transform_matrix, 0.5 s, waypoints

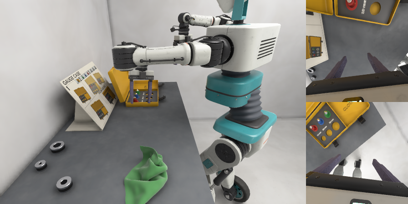R 435 -70 244, 0 0 -100, 0 -100 0, 128. L 376 338 102, -15 22 -96, -42 -90 -14, 84. Base. Camera -311 823 497, 69 -58 -43, -65 -76 -3
right matrix: 1.000 0.000 -0.002 0.435 0.000 -1.000 0.002 -0.070 -0.002 -0.002 -1.000 0.244; gripper: 0.128
left matrix: 0.895 -0.419 -0.154 0.376 -0.382 -0.897 0.222 0.338 -0.231 -0.140 -0.963 0.102; gripper: 0.084
base: 0.000 0.000 0.000

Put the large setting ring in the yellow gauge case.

right matrix: 1.000 0.000 -0.001 0.435 0.000 -1.000 0.000 -0.070 -0.001 0.000 -1.000 0.245
left matrix: 0.994 0.048 -0.096 0.303 0.063 -0.985 0.160 0.434 -0.087 -0.166 -0.982 0.101
